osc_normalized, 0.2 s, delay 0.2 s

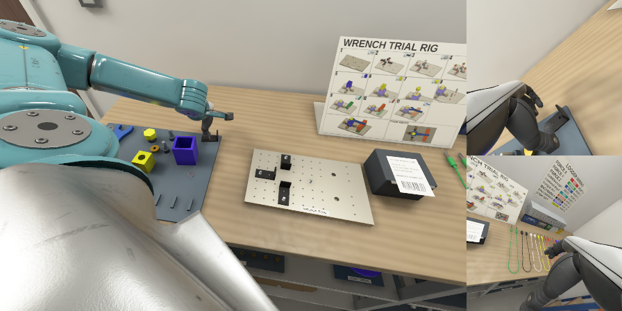R 537 -279 344, 0 1 -100, 100 0 0, 96, tips 15 -12 123, 21 106 124, 4 106 125. L 373 499 42, 0 0 -100, -64 -77 0, 23, tips 16 -20 106, 16 -74 108, 6 -43 74. Base. Head 50 50. Camera 105 59 517, 42 49 -76, 76 -65 0

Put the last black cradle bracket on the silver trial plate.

[0.000, 0.000, 0.000, 0.000, 0.000, 0.000, -1.00, 0.000, 0.000, 0.000, 0.000, 0.000, 0.000, 0.000, 0.000, 0.000, -0.004, -0.005, -0.026, 0.000, 0.000, 0.000, 0.52, 0.000, 0.000, 0.000, 0.000, 0.000, 0.000, 0.000, 0.000, 0.000, 0.000, 0.000, 0.000, 0.000, 0.000]
